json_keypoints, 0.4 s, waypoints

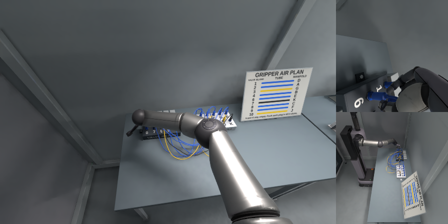R 624 62 88, 11 -28 -95, 93 38 0, 8, tips 12 25 104, 13 54 105, 6 37 55, -9 35 48. Base. Camera 132 -10 680, 69 -7 -72, -11 -99 0
{"arm": {"points": [610.3, 95.9, 202.2, 610.7, 57.0, 87.9, 636.7, 67.6, 87.8], "thumb": [12.0, 24.7, 103.9], "index": [13.0, 53.8, 104.6], "middle": [5.9, 37.1, 54.7], "ring": [-9.1, 34.9, 48.5]}, "base": [0.0, 0.0, 0.000]}

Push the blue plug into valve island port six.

{"arm": {"points": [615.2, 83.2, 208.8, 611.6, 55.7, 91.2, 637.9, 66.2, 91.3], "thumb": [13.0, 23.8, 104.9], "index": [13.0, 54.4, 105.4], "middle": [5.3, 36.4, 60.0], "ring": [-8.9, 34.3, 54.7]}}
